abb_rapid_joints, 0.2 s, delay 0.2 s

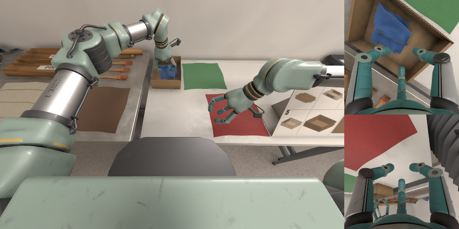R joints 113 63 -120 134 114 -61 -37, 369 -194 900, 7 42 -91, -49 81 33, 40, tips 0 -28 147, 25 14 147, -24 14 147. L joints 94 6 -97 51 -117 88 -99, 694 36 907, 28 -6 -96, -48 -87 -8, 56, tips 0 36 147, 31 -18 147, -31 -18 147. Torso joints 296. Base. Head 0 57. Camera 96 -2 1317, 54 0 -84, 0 -100 0
T_ROB_R: MoveAbsJ [113.4,63.0,-120.1,134.1,114.0,-60.8,-36.9], vmax, fine, tool0;
T_ROB_R: g_MoveTo 40.0;
T_ROB_R: Set_thumb [0.0,-27.7,146.9];
T_ROB_R: Set_index [24.5,14.3,146.8];
T_ROB_R: Set_middle [-24.0,14.2,146.5];
T_ROB_L: MoveAbsJ [94.4,6.2,-97.0,51.5,-117.3,87.5,-99.0], vmax, fine, tool0;
T_ROB_L: g_MoveTo 55.9;
T_ROB_L: Set_thumb [0.0,36.1,146.8];
T_ROB_L: Set_index [31.4,-17.9,146.9];
T_ROB_L: Set_middle [-30.8,-17.9,146.9];
Set_torso [295.6];
Set_base [0.0,0.0,0.0];
Set_head [-0.1,56.9];

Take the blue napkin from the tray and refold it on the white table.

T_ROB_R: g_MoveTo 40.7;
T_ROB_R: Set_index [24.6,14.4,146.7];
T_ROB_R: Set_middle [-24.1,14.4,146.5];
T_ROB_L: MoveAbsJ [92.7,2.7,-99.3,45.3,-115.2,91.8,-104.2], vmax, fine, tool0;
T_ROB_L: Set_thumb [0.0,36.2,146.8];
T_ROB_L: Set_index [31.6,-17.9,146.8];
T_ROB_L: Set_middle [-30.7,-17.6,146.9];
Set_base [-0.1,0.0,0.0];
